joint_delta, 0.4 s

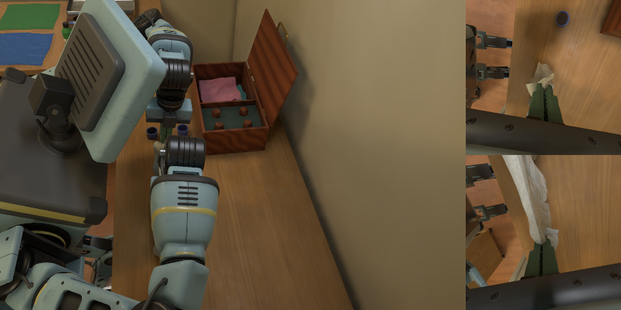R joints 151 39 -86 119 -52 100 -5, 355 -143 242, -15 -3 -99, 99 0 -15, 2. L joints 148 34 -82 118 127 -99 -1, 352 114 242, -16 0 -99, 99 0 -16, 2. Torso joints 310. Base. Camera 356 -593 959, 17 65 -74, 98 -18 7

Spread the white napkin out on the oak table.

R455490469465408485455501 L465495461465413516445501 T501 B500500500
